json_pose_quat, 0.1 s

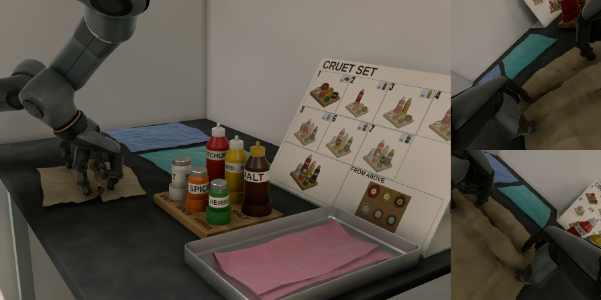R 406 -45 22, -3 0 -100, 100 6 -3, 22, tips 17 20 124, 26 73 125, 6 44 75, -13 41 66. L 430 142 21, -2 1 -100, -100 7 3, 26, tips 17 -17 124, 26 -76 125, 6 -44 75, -13 -40 67. Base. Camera 93 -1015 390, 51 81 -28, 85 -53 1
{"right": {"position": [0.406, -0.045, 0.022], "rotation": [0.011, -0.685, -0.728, 0.011], "gripper": 0.022, "thumb": [0.017, 0.020, 0.124], "index": [0.026, 0.073, 0.125], "middle": [0.006, 0.044, 0.075], "ring": [-0.013, 0.041, 0.066]}, "left": {"position": [0.430, 0.142, 0.021], "rotation": [0.005, 0.681, -0.732, -0.013], "gripper": 0.026, "thumb": [0.017, -0.017, 0.124], "index": [0.026, -0.076, 0.125], "middle": [0.006, -0.044, 0.075], "ring": [-0.013, -0.040, 0.067]}, "base": [0.000, 0.000, 0.000]}

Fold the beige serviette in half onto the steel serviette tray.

{"right": {"position": [0.408, -0.044, 0.022], "middle": [0.006, 0.044, 0.074]}, "left": {"position": [0.434, 0.142, 0.021], "rotation": [0.009, 0.681, -0.732, -0.015], "gripper": 0.028, "thumb": [0.017, -0.016, 0.124], "index": [0.026, -0.077, 0.125], "middle": [0.006, -0.044, 0.074], "ring": [-0.013, -0.041, 0.066]}}
